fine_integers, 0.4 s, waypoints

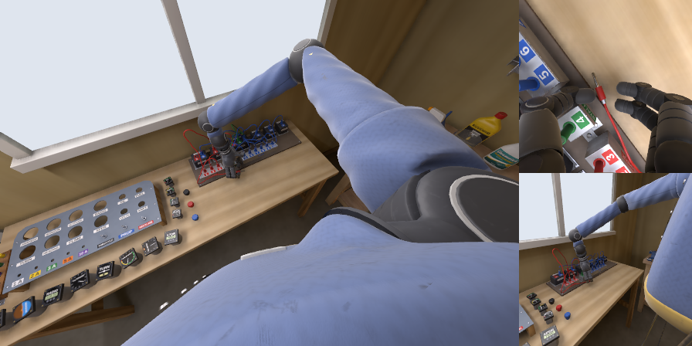R 686 -142 33, -11 -21 -97, -83 56 -2, 30, tips 0 -27 159, 15 26 160, -15 26 160. Base. Head -24 57. Camera 123 -33 869, 50 -22 -84, -40 -92 0
68624,-14185,3342,13742,-25905,1983,3013,0,-2678,15892,1517,2568,16010,-1517,2603,15997,0,0,0,-4109,9875

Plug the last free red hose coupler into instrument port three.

68808,-14265,2142,13780,-25973,1944,3020,0,-2685,15890,1517,2539,15996,-1517,2647,15985,-7,-10,-8,-4091,9870
